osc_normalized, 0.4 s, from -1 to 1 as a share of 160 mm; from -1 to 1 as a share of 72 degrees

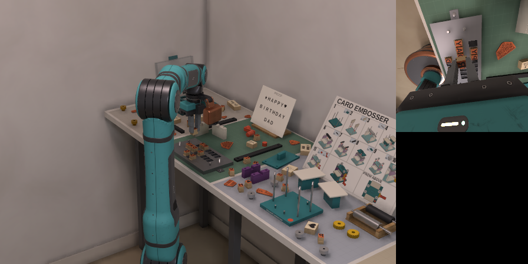R 533 200 905, 0 0 -100, 96 -28 0, 19. Camera -1311 -1061 1904, 75 51 -41, 56 -83 0

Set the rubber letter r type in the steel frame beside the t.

[-0.131, -0.253, -0.253, 0.002, 0.006, -0.036, 1.00]
